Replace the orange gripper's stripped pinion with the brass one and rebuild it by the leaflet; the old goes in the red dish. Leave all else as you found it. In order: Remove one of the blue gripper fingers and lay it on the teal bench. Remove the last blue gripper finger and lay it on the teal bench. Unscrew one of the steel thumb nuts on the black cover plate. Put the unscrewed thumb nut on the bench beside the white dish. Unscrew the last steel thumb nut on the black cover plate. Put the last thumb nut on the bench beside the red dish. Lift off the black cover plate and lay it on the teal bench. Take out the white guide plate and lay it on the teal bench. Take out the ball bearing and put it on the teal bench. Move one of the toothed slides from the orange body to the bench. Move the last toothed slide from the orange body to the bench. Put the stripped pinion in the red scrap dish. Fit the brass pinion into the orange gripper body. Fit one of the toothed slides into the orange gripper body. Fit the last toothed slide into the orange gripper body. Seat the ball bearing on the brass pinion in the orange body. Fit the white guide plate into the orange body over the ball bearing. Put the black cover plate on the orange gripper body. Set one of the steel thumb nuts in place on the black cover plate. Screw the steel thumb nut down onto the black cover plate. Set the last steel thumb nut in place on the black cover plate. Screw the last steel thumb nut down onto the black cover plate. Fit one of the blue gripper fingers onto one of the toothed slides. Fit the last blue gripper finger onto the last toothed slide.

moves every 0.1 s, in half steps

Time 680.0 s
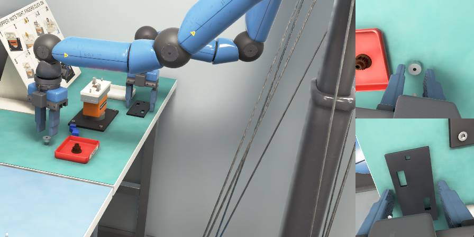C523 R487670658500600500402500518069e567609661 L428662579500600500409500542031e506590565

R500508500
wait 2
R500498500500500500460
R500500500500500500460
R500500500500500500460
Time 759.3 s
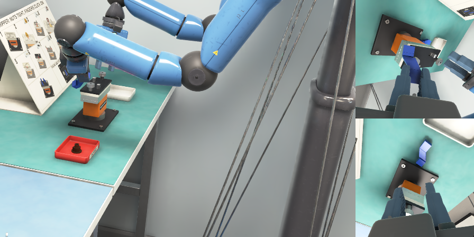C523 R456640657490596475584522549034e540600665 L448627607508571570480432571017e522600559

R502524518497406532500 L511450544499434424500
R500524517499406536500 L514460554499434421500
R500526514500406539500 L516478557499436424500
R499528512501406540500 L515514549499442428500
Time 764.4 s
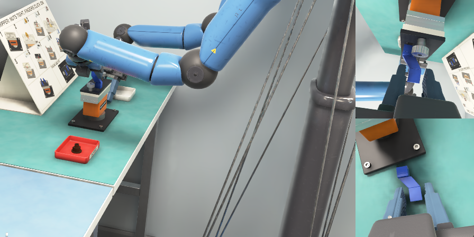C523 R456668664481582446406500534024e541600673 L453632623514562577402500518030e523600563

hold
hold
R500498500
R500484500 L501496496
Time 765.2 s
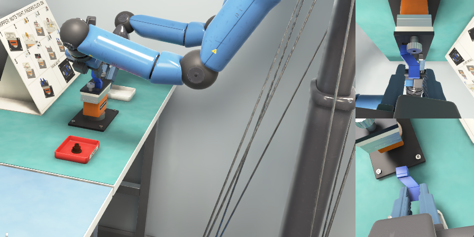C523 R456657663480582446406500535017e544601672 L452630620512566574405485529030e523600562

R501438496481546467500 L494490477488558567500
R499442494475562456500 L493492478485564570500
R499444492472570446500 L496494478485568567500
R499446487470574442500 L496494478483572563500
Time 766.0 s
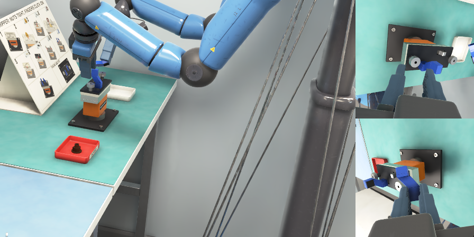C523 R456632657483573434513568572017e542600673 L450627609501590543527458587030e523600565

R499462470473570435500 L496494475475582546500
R498468464472568432500 L496496475474584541500
R500472458472568432500 L497496476472586537500
R499478453473566430500 L496494475470588533500
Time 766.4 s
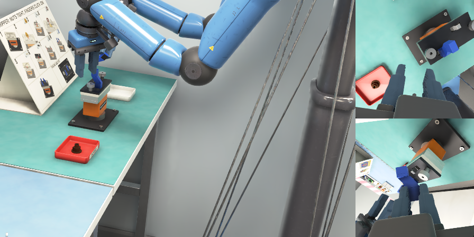C523 R455626650483569429570559541017e541600672 L449626605495596528578487561030e523600567

R499486448473564430500 L495496472469588527500
R498498447475558431500 L496498471470584523500
R499510448477554435500 L498498472470578518500
R499514460483540451500 L498498479478560511500
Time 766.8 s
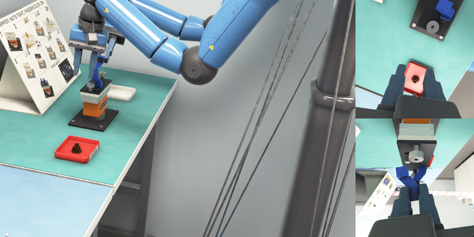C523 R455626637485563424599511490017e542600669 L448625598489599508599511496030e523600569

R499516477490526469500 L499500484485538507500
R500510490494514484500 L499500492492520504500
L500500497497506500500
hold
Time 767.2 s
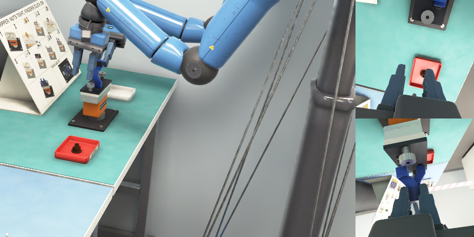C523 R455628635485562423598500481017e542601668 L448625596488599504598513482030e523600569

hold
R502502501
R503504500
R501506498
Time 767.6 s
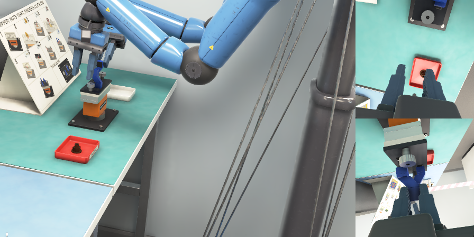C523 R455628635485562423598500481017e542601668 L448625596488599505598513483030e523600569

R500508500
R500508503
R502508504500500500500
R502508501
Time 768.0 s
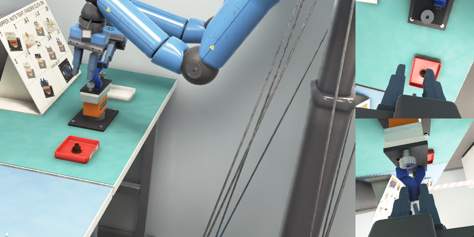C523 R455629635485560422598502482017e542601668 L448625596488599505598513483030e523600569

R501510498
R500512500
hold
hold
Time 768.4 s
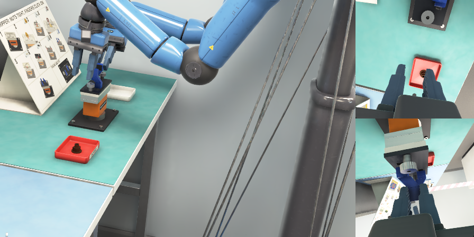C523 R455631635485561422598501482017e543601668 L447625596488599505598513483030e523600569

hold
R502498501
hold
hold
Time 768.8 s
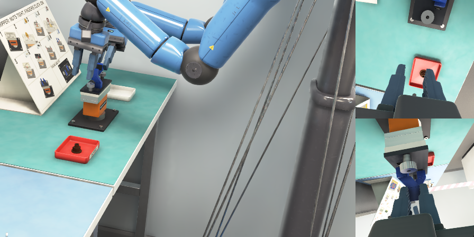C523 R455631635485561422598501482017e542601668 L448625596488599505598513483030e523600569

R500502500
R500506500
R500508500
R500510500
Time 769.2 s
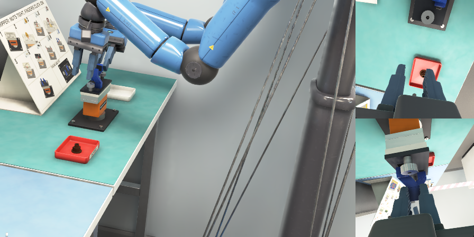C523 R455631636485561422598501482017e543601668 L448625596488599505598513483030e523600569

R501514498
R501518498
hold
R498514499
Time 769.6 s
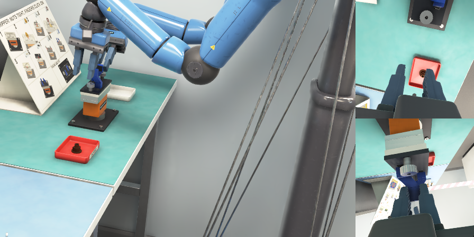C523 R455632636484560422598502482017e543601668 L448625596488599505598513483030e523600569

R498508499
R498504499
R498498499
hold
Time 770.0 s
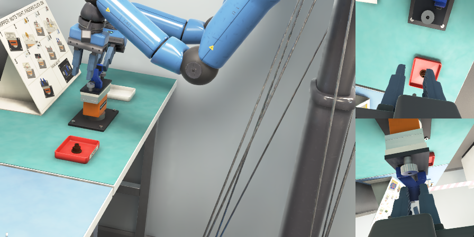C523 R455631635485561422598500482017e542601668 L448625596488599505598513483030e523600569

R501498498
hold
hold
R500498500500500500513
hold
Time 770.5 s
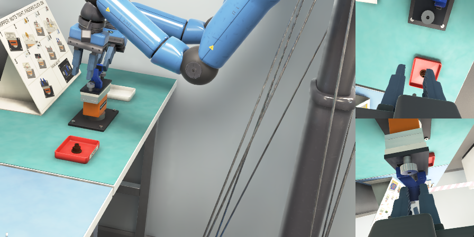C523 R455631635485562423598501482017e542601668 L448625596488599505598513483030e523600569

hold
hold
hold
hold
hold
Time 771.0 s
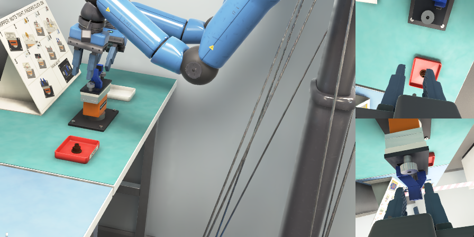C523 R455631635485561423598501482030e542601668 L448625596488599505598513483030e523600569

R502498504
R503492509
R505480528
R510468548
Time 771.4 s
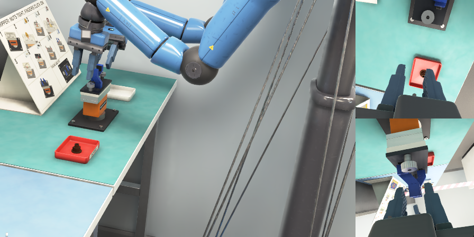C523 R455629638485561423598501481030e543601669 L448625596488599505598513483030e523600569

R514464568
R516466579
R514478568
R510490546
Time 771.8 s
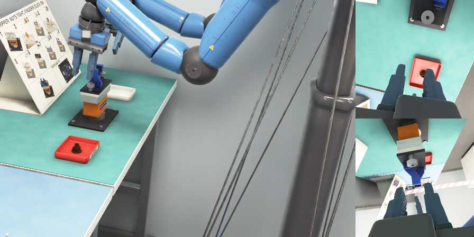C523 R458622654485561423598501481030e542600674 L448625596488599505598513483030e523600569

R504498522
hold
R500500500
hold
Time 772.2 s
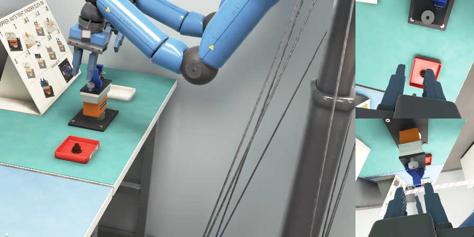C523 R459622657485561423598501482030e542600676 L448625596488599505598513483030e523600569

hold
hold
hold
hold
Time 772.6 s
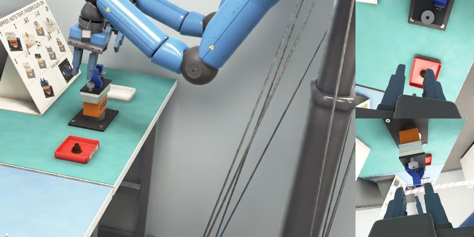C523 R459622657485561423598501482030e542599676 L448625596488599505598513483030e523600569

hold
hold
hold
hold
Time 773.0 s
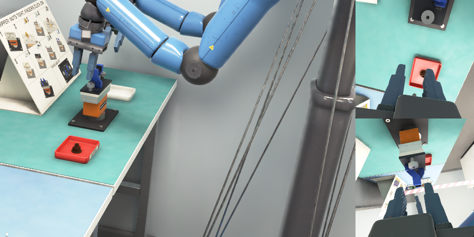C523 R459622657485561423598501482030e542599676 L448625596488599505598513483030e523600569

hold
hold
hold
hold
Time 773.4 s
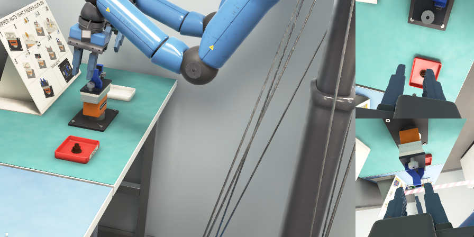C523 R459622657485561423598501482030e542599676 L448625596488599505598513483030e523600569

done
